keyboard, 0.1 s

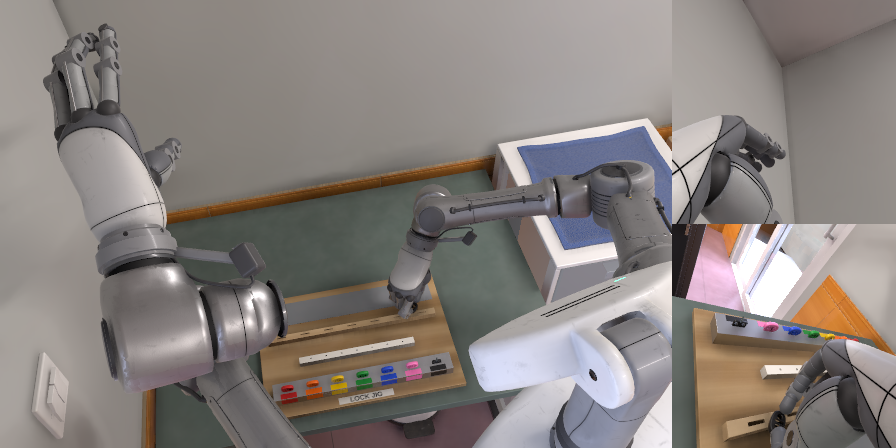R 71 1192 778, -1 100 1, -54 0 -84, 7, tips 17 34 122, 19 66 124, 7 48 70, -11 46 62. L -212 383 494, -4 17 98, 37 92 -14, 104, tips 9 10 133, 25 -112 135, 6 -113 135, -11 -113 131. Base. Camera 1235, -6 76 65, 100 8 0

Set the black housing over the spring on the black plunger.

R> a1 s3 q6 x7
